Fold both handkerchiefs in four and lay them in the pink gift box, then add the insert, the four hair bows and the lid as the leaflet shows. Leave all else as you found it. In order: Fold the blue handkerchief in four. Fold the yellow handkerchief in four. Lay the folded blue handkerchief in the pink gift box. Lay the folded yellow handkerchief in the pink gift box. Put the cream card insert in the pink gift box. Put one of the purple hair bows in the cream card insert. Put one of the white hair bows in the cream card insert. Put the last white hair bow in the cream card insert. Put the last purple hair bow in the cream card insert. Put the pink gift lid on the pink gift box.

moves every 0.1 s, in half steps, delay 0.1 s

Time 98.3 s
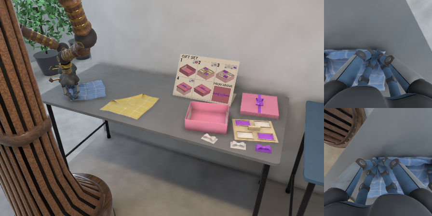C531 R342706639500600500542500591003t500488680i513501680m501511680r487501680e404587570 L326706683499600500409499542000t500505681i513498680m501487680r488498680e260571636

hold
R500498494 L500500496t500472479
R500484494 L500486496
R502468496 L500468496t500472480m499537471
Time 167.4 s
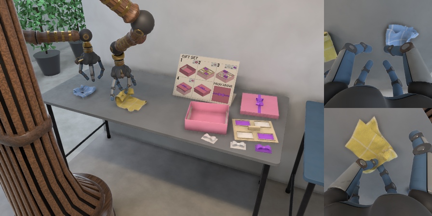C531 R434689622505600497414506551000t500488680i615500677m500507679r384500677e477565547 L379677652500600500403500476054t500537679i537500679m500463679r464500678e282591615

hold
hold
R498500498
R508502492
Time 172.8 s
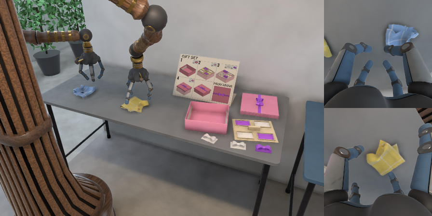C531 R461687606500600500414500551154t500412684i622500674m500586684r379500676e491557526 L379677652500600500403500476054t500537679i537500679m500463679r464500678e282591616

Rt500478495r511500503
Rt500491497
hold
Rt500498499
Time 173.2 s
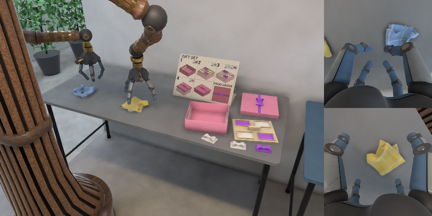C531 R461687606500600500414500551195t500389679i610500679m500610679r390500679e491557526 L379677652500600500403500476054t500537679i537500679m500463679r464500678e282591616

Rt500501500
Ri505500498r494500497
Ri518500492r483500492
Ri521500489r477500488
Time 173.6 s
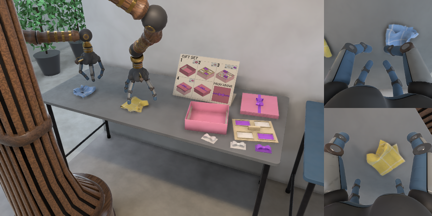C531 R461687606500600500414500551195t500390679i616500677m500610679r385500677e491557526 L379677652500600500403500476054t500537679i537500679m500463679r464500678e282591616

Ri524500486r472500483
Ri517500489r483500489
Ri512500491r487500491
Ri509500493r493500494
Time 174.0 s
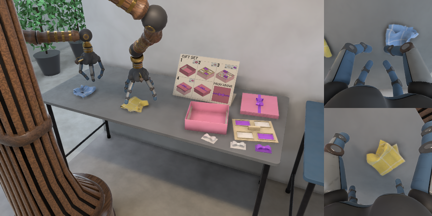C531 R461687606500600500414500551195t500390679i640500662m500610679r359500662e491557526 L379677652500600500403500476054t500537679i537500679m500463679r464500678e282591616

hold
Rt500503500m500497500
R498500500t500508500m500492500
R496502500t500512500m500489500
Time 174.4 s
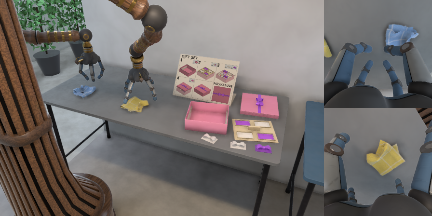C531 R461687606500600500414500551189t500396679i646500658m500604679r354500657e491557526 L379677652500600500403500476054t500537679i537500679m500463679r464500678e282591616

R496504500t500511500m500489500
R496504500t500508500m500490500
R496504500t500505500m500490500
R496506500t500505500m500490500
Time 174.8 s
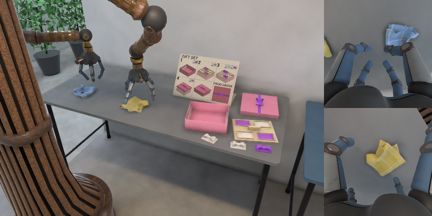C531 R461688606500600500414500551167t500406679i646500658m500593679r354500657e490558526 L379677652500600500403500476054t500537679i537500679m500463679r464500678e282591616

R496508500t500506500m500490500
R496508500t500507500m500490500
R496508500t500507500m500490500
R496508500t500507500m500489500
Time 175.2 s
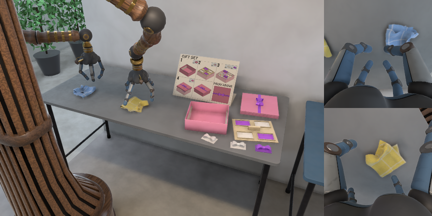C531 R461691607500600500414500551147t500414679i646500658m500581679r354500657e489559527 L379677652500600500403500476054t500537679i537500679m500463679r464500678e282591616

R494510500t500507500m500489500
R494510498t500508500m500489500
R496510498t500508500m500489500
R496510500t500508500m500488500
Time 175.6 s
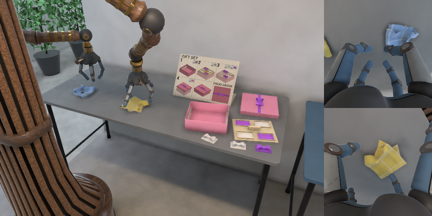C531 R460693607500600500414500551125t500423679i646500658m500568679r354500657e488560527 L379677652500600500403500476054t500537679i537500679m500463679r464500678e282591616

R496510500t500508500m500488500
R496508500t500509500m500488500
R496506500t500511500m500487500
R496506500t500512500m500487500
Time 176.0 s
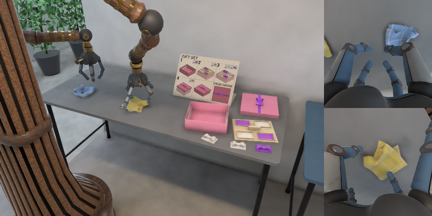C531 R460696607500600500414500551096t500436679i646500658m500552679r354500657e486562528 L379677652500600500403500476054t500537679i537500679m500463679r464500678e282591616

R496506500t500512500m500487500
R496506500t500513499m500486499
R496504500t500513499m500486499
R496502500t500513500m500487500
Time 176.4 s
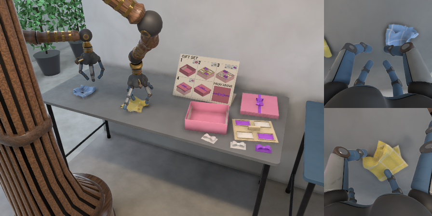C531 R459697607500600500414500551069t500450679i646500658m500538679r354500657e485563529 L379677652500600500403500476054t500537679i537500679m500463679r464500678e282591616

R498502498t500511500m500495500
R498504498t500511500m500495500
R498514498t500512500
R496524500t500502499m500494498r501500501
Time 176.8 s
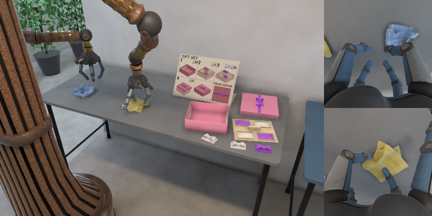C531 R459700607500600500414500551044t500466679i646500658m500530679r354500657e485564529 L379677652500600500403500476054t500537679i537500679m500463679r464500678e282591616

R496526500t500509495i497500503m500483492r505500504
R498524498t500503500i500500499m500498500r499500500
R496514500t500502502i500500499m500499502r499500499
R494502502t500499503i502500498m500503504
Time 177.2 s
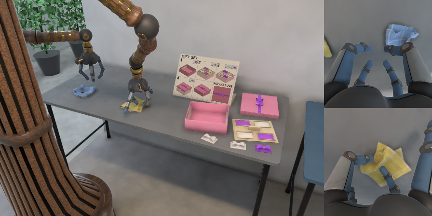C531 R459705607500600500414500551034t500470678i644500659m500524677r355500658e482567531 L379677652500600500403500476054t500537679i537500679m500463679r464500678e282591616

Rt500503501m500498502
R494498502t500505500m500496500
R494498502t500505500m500495500
R494498502t500505500m500494500
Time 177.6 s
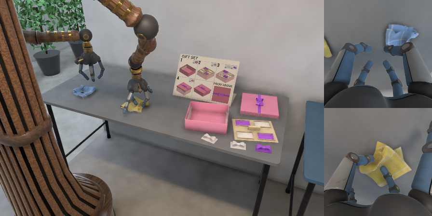C531 R458705608500600500414500551028t500473679i646500657m500521679r354500657e481567531 L379677652500600500403500476054t500537679i537500679m500463679r464500678e282591616

R494498502t500505500m500495500
R492498502t500505500m500494500
R492498502t500505500m500494500
Rt500505500m500494500e499496512
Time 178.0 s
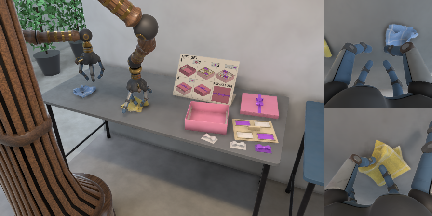C531 R457705608500600500414500551016t500479679i646500657m500515679r354500657e481567532 L379677652500600500403500476054t500537679i537500679m500463679r464500678e282591616

R496498500t500505500m500494500
Rt500505500m500493499
Rt500506500m500493500
Rt500506500m500493501
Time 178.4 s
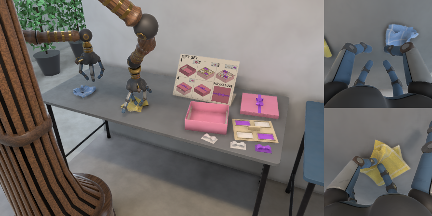C531 R457705608500600500414500551003t500485679i646500657m500508680r354500657e481567533 L379677652500600500403500476054t500537679i537500679m500463679r464500678e282590616

Rt500506499m500493500
Rt500506499
Rt500507499
Rt500510495i498500502m500486493r501500502
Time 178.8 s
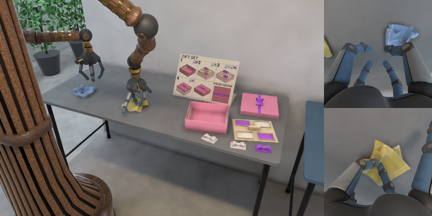C531 R457705608500600500414500551000t500488681i646500657m500507682r354500657e481567533 L379677652500600500403500476054t500537679i537500679m500463679r464500678e282590615

R494488500t500519488i493500506m500469482r505500504
R490470503t500528480m500455468r508500506
R479462511t500530479i492500506m500454466r508500506
R469462516i492500506r508500506
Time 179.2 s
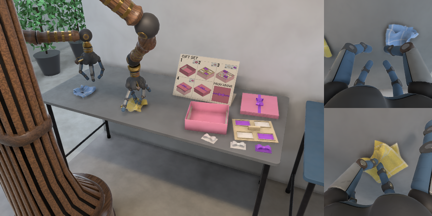C531 R454699610500600500414500552000t500487681i638500664m500505682r362500663e483565532 L379677652500600500403500476054t500537679i537500679m500463679r464500678e282590616

R461468520i492500506r508500506
R461474522i492500505r508500505
R469484516i492500505r508500505
R486492505i492500505r508500505
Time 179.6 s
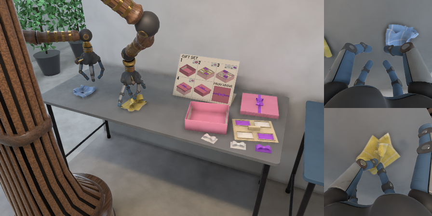C531 R447694614500600500414500551000t500487681i630500670m500505682r370500669e482564536 L379677652500600500403500476054t500537679i537500679m500463679r464500678e282590616

Ri492500505r508500504
Ri491500505r508500504
Ri492500504r507500504
hold
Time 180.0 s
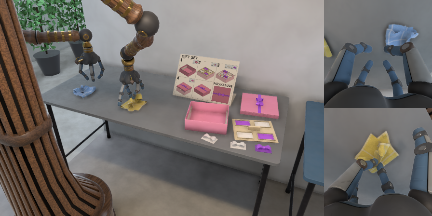C531 R447694614500600500414500551000t500487681i620500675m500505682r379500674e482564536 L379677652500600500403500476054t500537679i537500679m500463679r464500678e282590615

Ri496500502r504500503
Ri497500501r504500502
hold
R496494502
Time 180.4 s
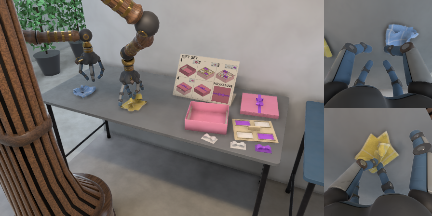C531 R447694614500600500414500551000t500487681i616500677m500505682r384500677e482564536 L379677652500600500403500476054t500537679i537500679m500463679r464500678e282590615

R486474507
R475452515
R467436520
R459436526e507480528
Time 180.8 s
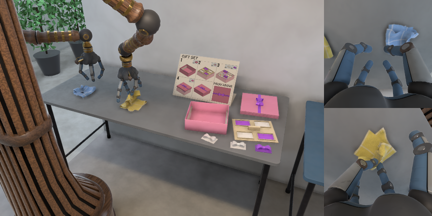C531 R443685617500600500414500551000t500487681i615500677m500505682r385500677e484562537 L379677652500600500403500476054t500537679i537500679m500463679r464500678e282590615

R446460531e490494542
R442492533e474510545
R461524522
R488546505
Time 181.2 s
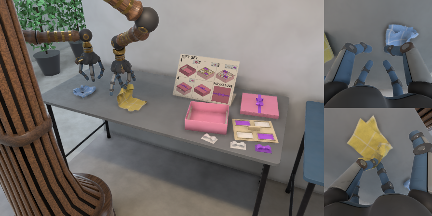C531 R432682624500600499414501551000t500487681i615500677m500505682r385500677e480563545 L379677652500600500403500476054t500537679i537500679m500463679r464500678e282590616

R521548483
R546538468
R560528461
R562524459
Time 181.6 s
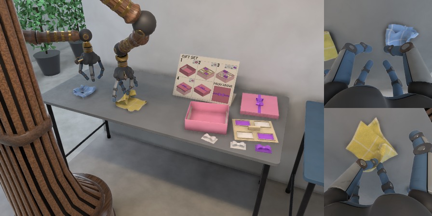C531 R443692617500600500414500551000t500487681i615500677m500505682r385500677e480565540 L379677652500600500403500476054t500537679i537500679m500463679r464500678e282590615

R562522461
R554524465e513494477
R533536478e498504496
R510546493
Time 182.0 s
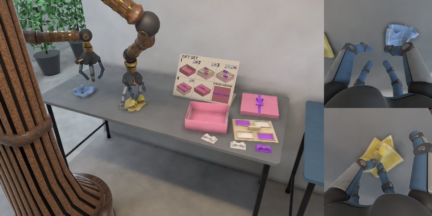C531 R452698612500600500414500551000t500487681i615500677m500505682r385500677e482565534 L379677652500600500403500476054t500537679i537500679m500463679r464500678e282591615

R496546500
R492538502t500529479i501500500m500457468r499500500
R496520500t500515488i509500496m500475483r491500496
R500506498t500489497i520500489m500507495r483500491
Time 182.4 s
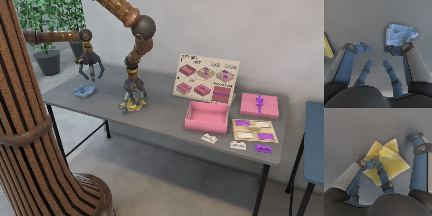C531 R452706612500600500414500551000t500487681i618500676m500505682r382500676e478569536 L379677652500600500403500476054t500537679i537500679m500463679r464500678e282590616

R504506496t500480498m500532498r477500485
R506504494t500476500i516500489m500536499r480500486
R504498496t500474500i515500489m500530500r485500488
R504498494t500479500m500523500
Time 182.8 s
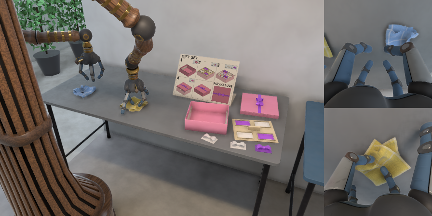C531 R453707611500600500414500551048t500465678i639500663m500532678r359500661e478569536 L379677652500600500403500476054t500537679i537500679m500463679r464500678e282591616

R504498494t500485500m500516500r495500496
R504498496t500494501m500512501
R502498496t500508499i498500502m500489497r502500502
R502498496t500521494i493500506m500470490r507500506
